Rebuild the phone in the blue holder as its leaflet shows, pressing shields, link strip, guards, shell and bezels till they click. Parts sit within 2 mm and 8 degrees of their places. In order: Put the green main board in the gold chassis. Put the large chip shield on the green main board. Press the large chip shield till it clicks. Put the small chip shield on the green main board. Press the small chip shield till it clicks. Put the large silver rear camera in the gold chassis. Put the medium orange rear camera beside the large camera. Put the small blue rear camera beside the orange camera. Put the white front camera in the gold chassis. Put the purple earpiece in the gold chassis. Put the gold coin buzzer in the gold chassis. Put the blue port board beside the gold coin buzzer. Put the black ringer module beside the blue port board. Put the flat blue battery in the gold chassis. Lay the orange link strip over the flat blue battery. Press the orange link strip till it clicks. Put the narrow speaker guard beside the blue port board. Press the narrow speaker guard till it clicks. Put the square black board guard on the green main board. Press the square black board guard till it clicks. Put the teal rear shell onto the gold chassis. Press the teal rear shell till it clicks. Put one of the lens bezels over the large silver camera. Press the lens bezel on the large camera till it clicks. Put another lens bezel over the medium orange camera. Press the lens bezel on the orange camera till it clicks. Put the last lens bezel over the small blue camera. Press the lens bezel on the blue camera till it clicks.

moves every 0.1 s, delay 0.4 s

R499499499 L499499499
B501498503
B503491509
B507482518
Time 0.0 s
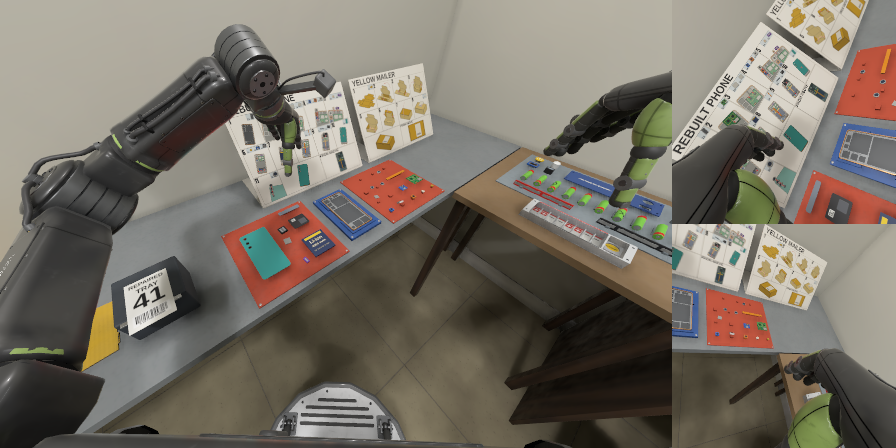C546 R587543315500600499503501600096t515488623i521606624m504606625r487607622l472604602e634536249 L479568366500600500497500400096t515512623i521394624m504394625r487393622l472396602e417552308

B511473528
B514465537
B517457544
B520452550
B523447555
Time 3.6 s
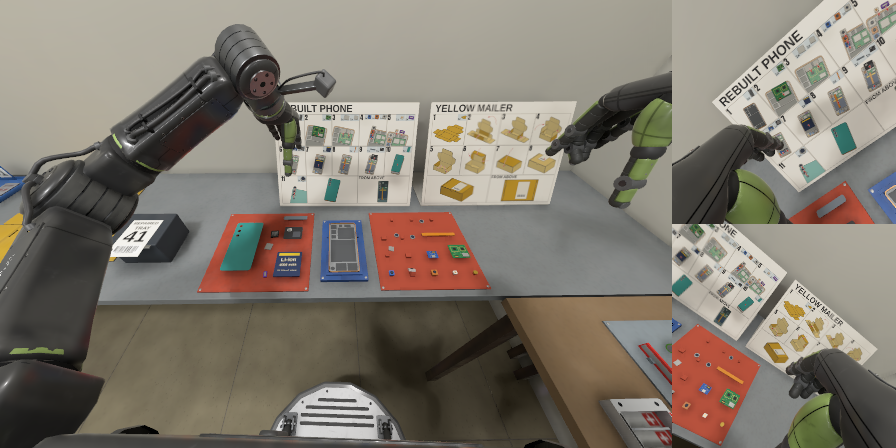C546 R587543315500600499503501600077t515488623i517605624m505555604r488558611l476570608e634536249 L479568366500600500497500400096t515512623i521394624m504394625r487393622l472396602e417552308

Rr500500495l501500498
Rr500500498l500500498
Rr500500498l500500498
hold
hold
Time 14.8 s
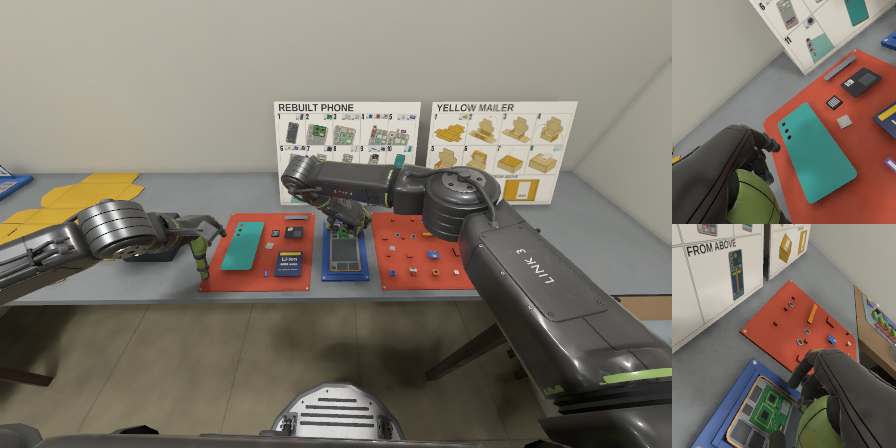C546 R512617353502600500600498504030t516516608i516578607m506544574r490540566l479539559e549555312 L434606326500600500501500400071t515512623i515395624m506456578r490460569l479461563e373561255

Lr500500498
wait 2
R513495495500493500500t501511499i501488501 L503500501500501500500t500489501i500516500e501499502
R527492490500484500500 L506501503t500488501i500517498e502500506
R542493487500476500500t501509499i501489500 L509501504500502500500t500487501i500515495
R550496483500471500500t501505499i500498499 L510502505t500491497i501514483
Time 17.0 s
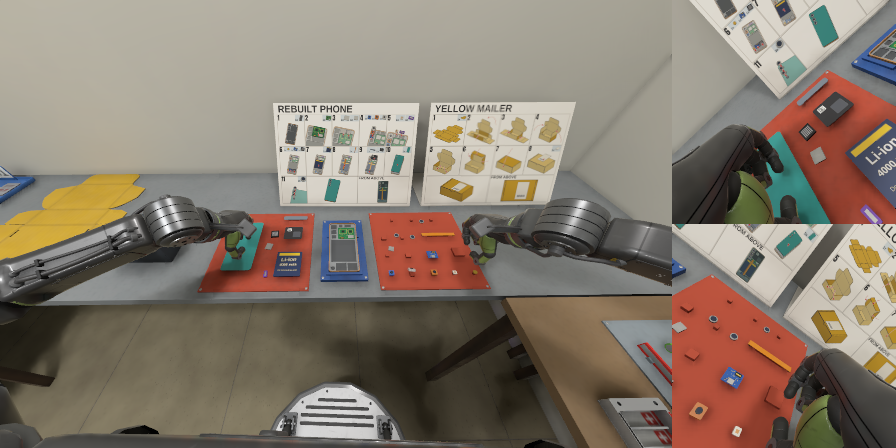C546 R584607329499600500499500600011t517528606i518564607m506543572r490540563l479539557e636550249 L449613338500600501489501401013t517474606i517434607m506457574r490459566l479461560e380571272

L509503507
R500499499 L509502506500502500500e506502509
L510501506500502500500e506500510
L508502505501502500500
L506503504
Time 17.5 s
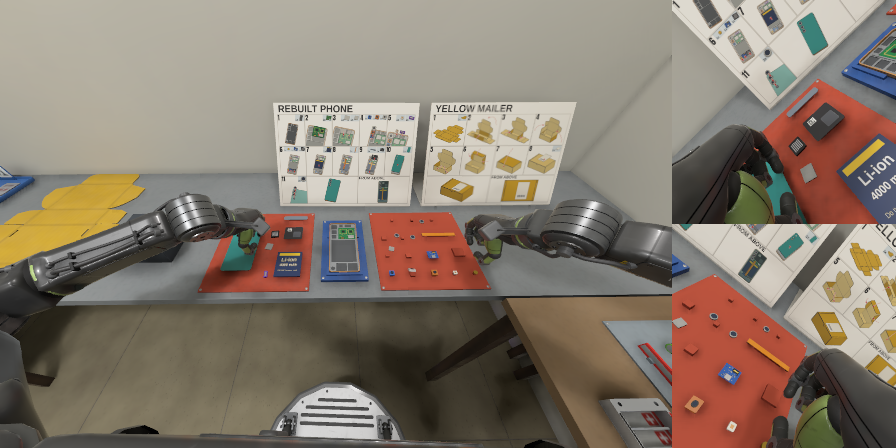C546 R584607329500600500499500600011t517528607i518565608m506543574r490540566l479539559e637550248 L454615341500600502485502401012t518473606i517434608m506456574r490460566l479461560e384574277

L503502502500501499500
hold
hold
hold
hold
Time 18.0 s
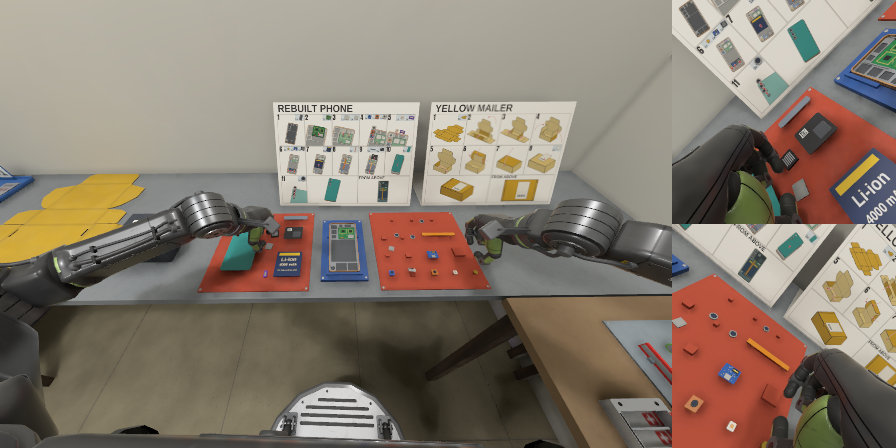C546 R584607329500600500499500600011t517528607i518565608m506543574r490540566l479539559e637550248 L458616344500600502482502402012t518473606i517434608m506456574r490460566l479461560e387575280

hold
R499499499499500500500 L499499498
hold
R499499499 L499499499
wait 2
L500508499
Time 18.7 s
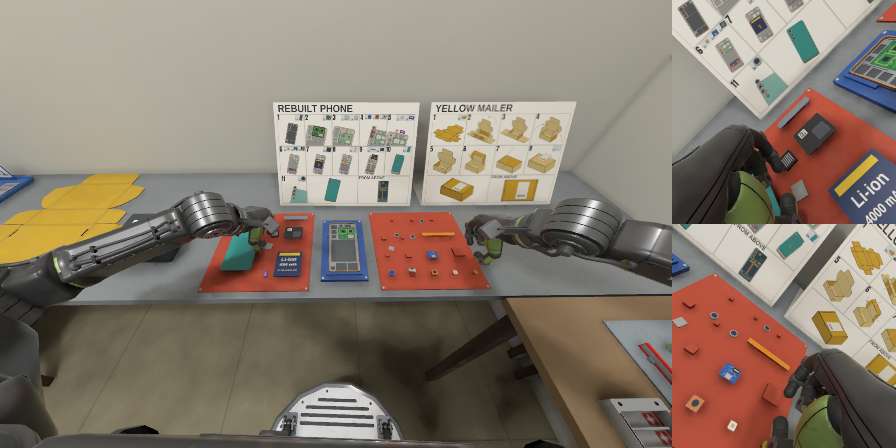C546 R584607329500600499499501600011t517528607i518565608m506543574r490540566l479539559e637549249 L458616344500600502482502402012t518473606i517434608m506456574r490460566l479461560e386575280

L501516499
L501517499
L501513499
L500508499
L500505499
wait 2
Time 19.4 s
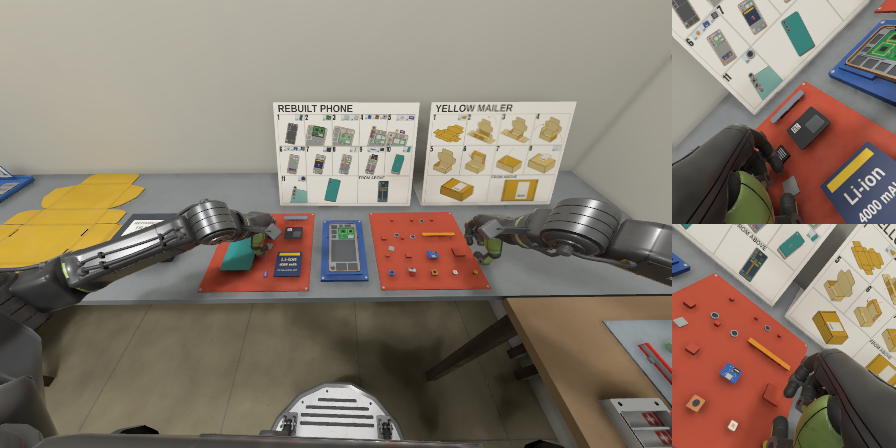C546 R584607329500600499499501600011t517528607i518565608m506543574r490540566l479539559e637549249 L458622344501600502482502402012t518473606i517434608m506456574r490460566l479461560e387577279

hold
Lt500495500i500505500
L499501500500500501500
hold
L499502499i500505500
Lt500502500i500501500
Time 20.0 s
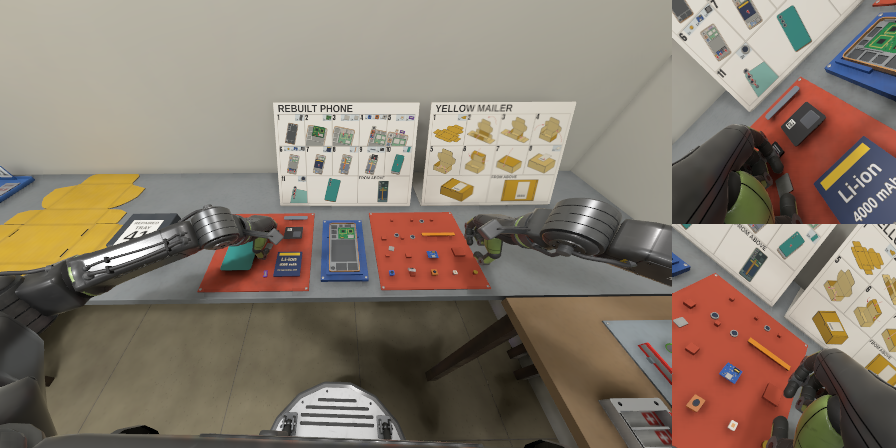C546 R584607329500600499499501600011t517528607i518565608m506543574r490540566l479539559e636549249 L458624344501600502482502402012t517472606i518434608m506457574r490460566l479461560e387578279

Lt500500499i500503499m500500498r500500497l500500498
Lm500500497
Lt500497499i500503499m500500497r500500497l501500497
Lm500500497r500500497
Lm500500497r500500497l501499498
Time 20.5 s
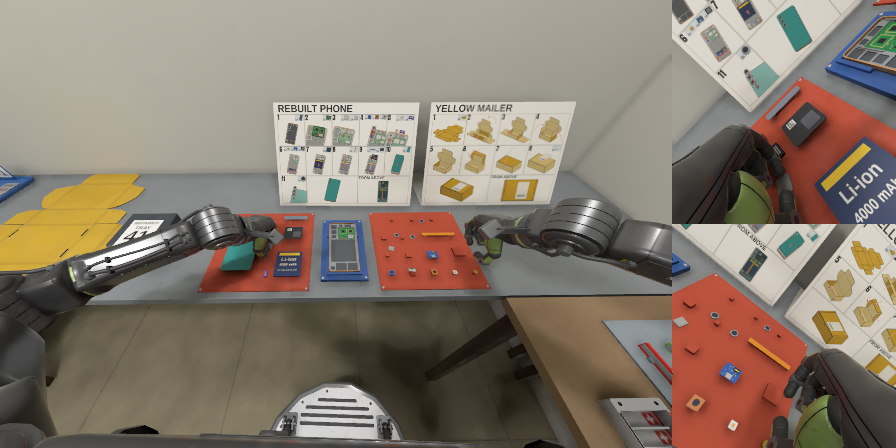C546 R584607329500600499499501600011t517528607i518565608m506543574r490540566l479539559e636549249 L458624344500600502482502402007t517470606i518438607m506457573r490460566l479461559e387578279

Lt500498499m500500497r500500497l500500498
Lm500500497r500499498l500499498
hold
hold
L499497499t500499499m500499500r499499499
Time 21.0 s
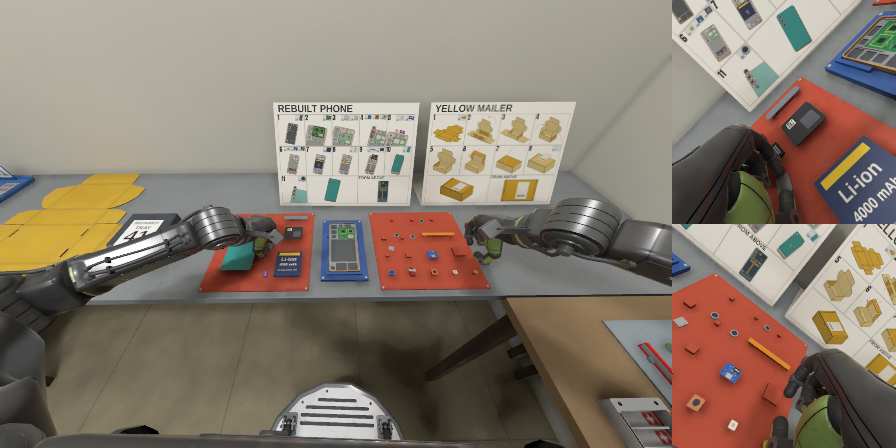C546 R584607329500600499499501600011t517528607i518565608m506543574r490540566l479539559e636549249 L458624344500600502482502402006t517469606i518438608m506457568r490460561l479460555e387578279

L499494499
L500489500t500500499m500500501r499500500
L501486500500498500500i500503499r500500501l500500501
L508485501500492500500m500500502
L515486503500485500500i500502499r500500501
L524489505500476500500r500500501
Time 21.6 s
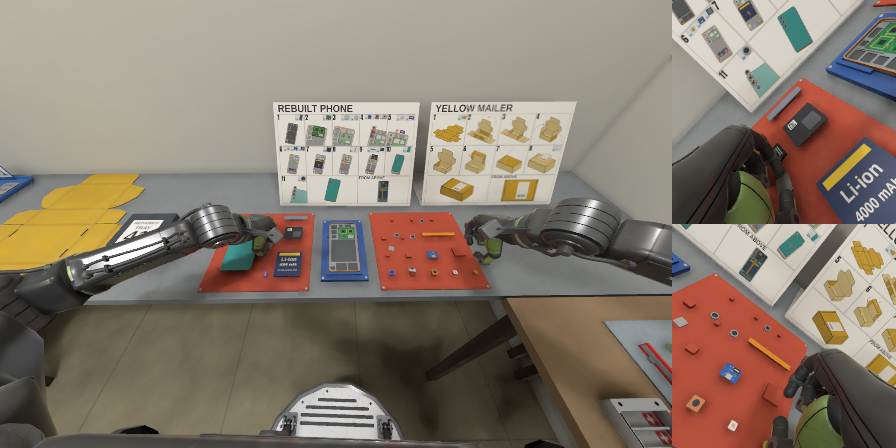C546 R584607329500600499499501600011t517528607i518565608m506543574r490540566l479539559e637549248 L458622344500600502482502402007t518469606i518438608m506456567r490459559l479460554e387577279

L530492506500470500500m500500501l501501501
L533496507500467500500r500500501
L533498507500467500500e558507535
L533499506500467501500m500500501e558495533
L533499506500467501500e555475533
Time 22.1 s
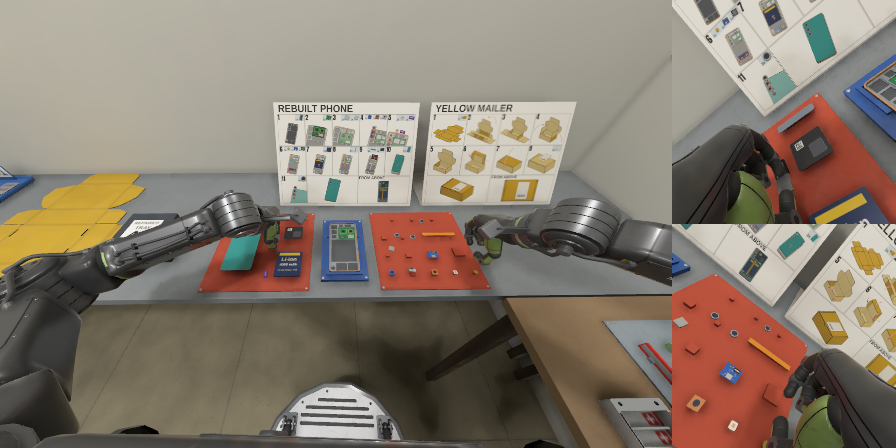C546 R584607329500600499499501600011t517528607i518565608m506543574r490540566l479539559e637549249 L468616346499600501516501401007t518469606i518438608m506456569r490459561l478460555e401581293

L533499506500468500500e553455531
L531498507501467500500e554452524
L531498507501467500500e557462515
L531499507501467500500e559472507
L531501507501467500500e562482500
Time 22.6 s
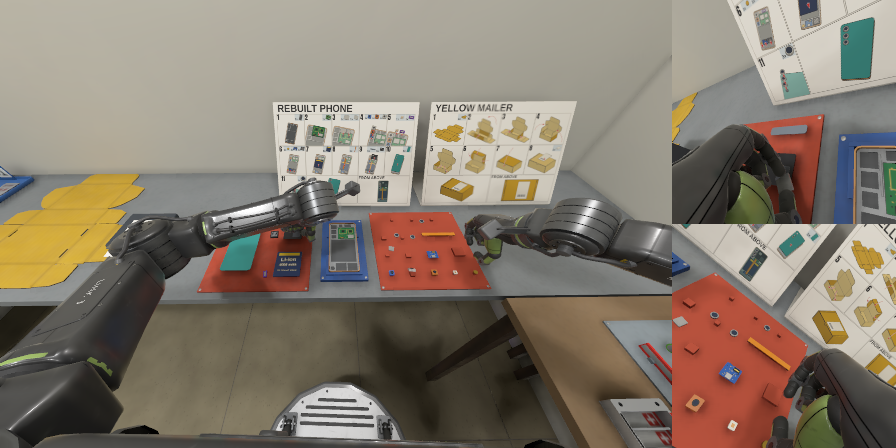C546 R584607328500600499499501600011t517528607i518565608m506543574r490540566l479539559e636549248 L486616350498600500570502428007t518469606i518438608m506456570r490459562l479460556e431573311

L530503507500469500500e561490493
L524507505500474499500e556499491
L518508504501479499500
L509506502501488499500
hold
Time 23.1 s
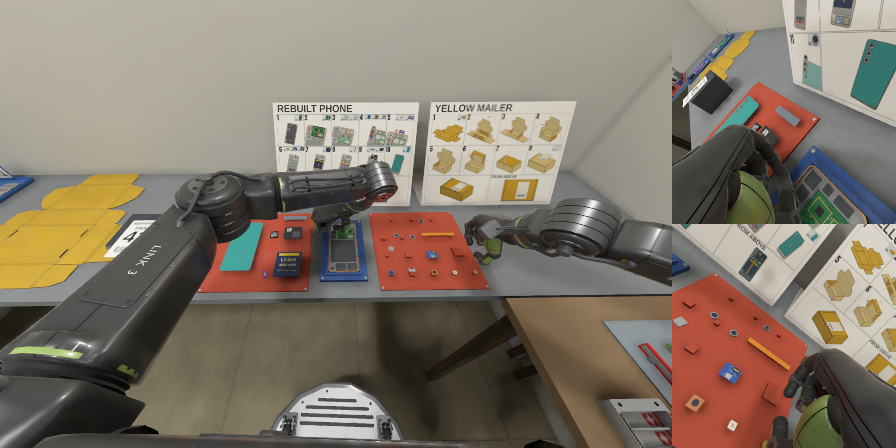C546 R584607328500600499499501600011t517528607i518565608m506543574r490540566l479539559e636549248 L503617354496600500598503481007t518469606i518438608m506456570r490459562l479460556e463559314

L498500500500500500500
L499499499
hold
L499499499t500500501
L499501499
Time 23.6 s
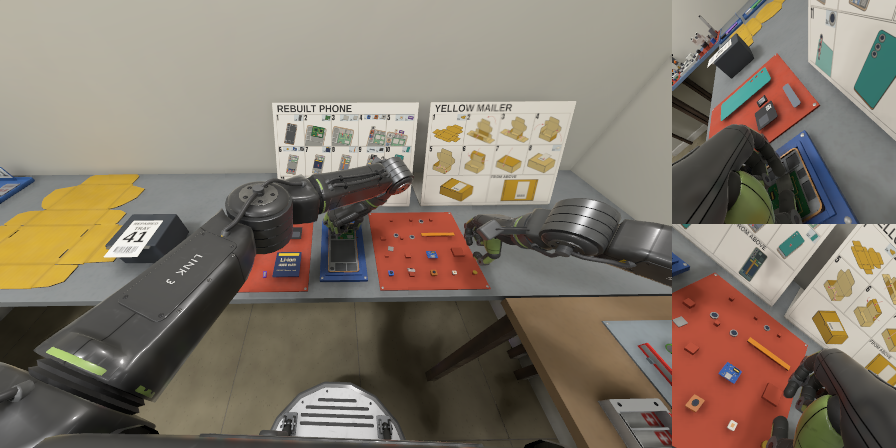C546 R583608328500600499499501600011t517528607i518565608m506543574r490540566l479539559e636549249 L508620356497600500600503501007t518469606i518438608m506456570r490459562l479460556e475561310

L499504498
Lt500499499
L499500499
Li501502499
hold
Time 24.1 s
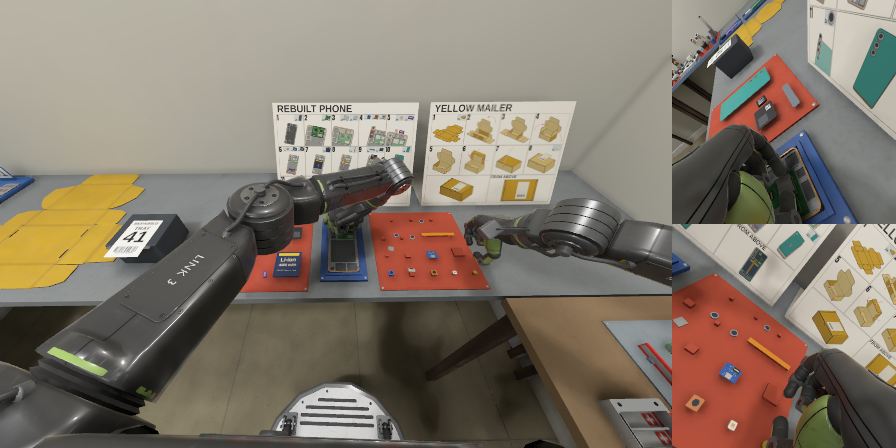C546 R583608328500600499499501600011t517528607i518565608m506543574r490540566l479539559e636549248 L508621355497600500600503501007t518470607i518439608m506456570r490459562l479460556e475562310

hold
Li500501500
Lt500501500i499499500
Lt500504501i499497500
hold
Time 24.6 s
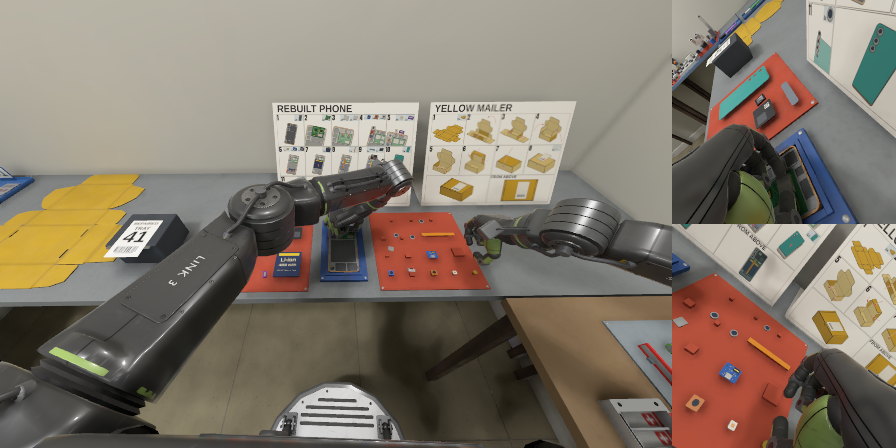C546 R583608328500600499499501600011t517528607i518565608m506543574r490540566l479539559e636549248 L508621355497600500600503501007t518470606i519439608m506456570r490459562l479460556e475562310

Lt500501500i500497500m500500502r500500502l500500501
Li500498500m500500503l500500502
Lm500500503r500500502
Lm500500502r500500502l500500502
L499497499m500500502
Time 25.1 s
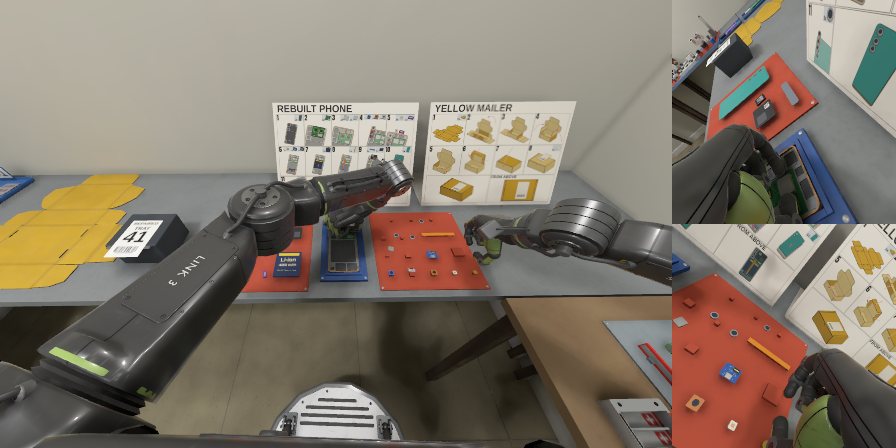C546 R583608328500600499499501600011t517528607i518565608m506543574r490540566l479539559e636549248 L508621355497600500600503501012t518473607i518436608m506456570r490459562l479460556e475562310

L499495499r500500502
L499493499l500500501
L499491499
hold
L499497498
hold
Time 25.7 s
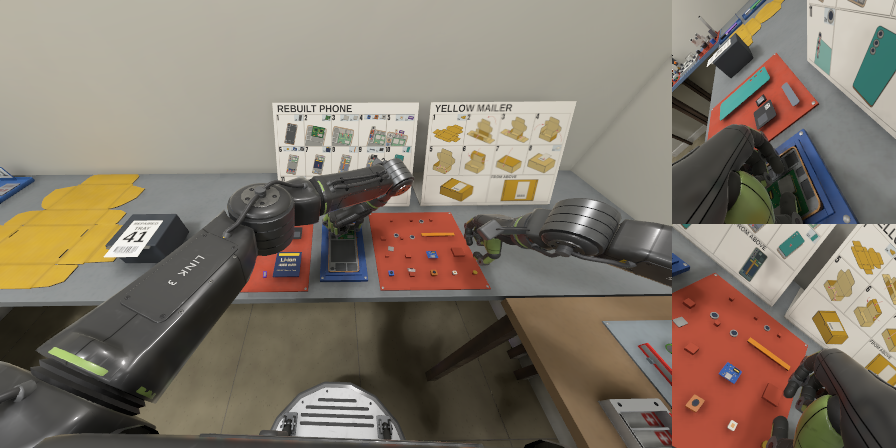C546 R583608328500600499499501600011t517528607i518565608m506543574r490540566l479539559e636549248 L508620355497600500600503501011t518472607i518434608m506456574r490459565l478461559e475561310

hold
L499500499t500495500i500505500
Lr500501500
L499500498
L499501498t500498500i501505500
Li501505500
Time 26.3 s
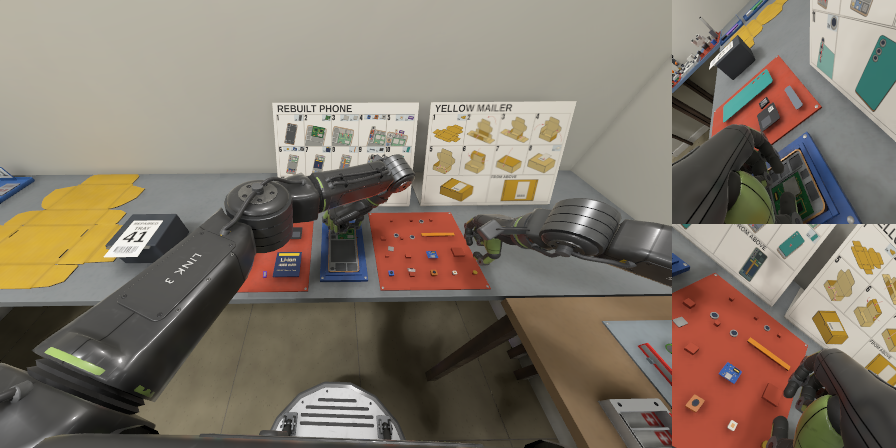C546 R583608328500600499499501600011t517528607i518565608m506543574r490540566l479539559e636549248 L508618355497600500600503501011t518472607i518434608m506456574r490459566l478461560e475561310

L498501499t500499500i501505500
Lt500497500i501505500
L498500498500500501500t500497500i500505500
L499500498t500497500i500505500
L499501499t500497500
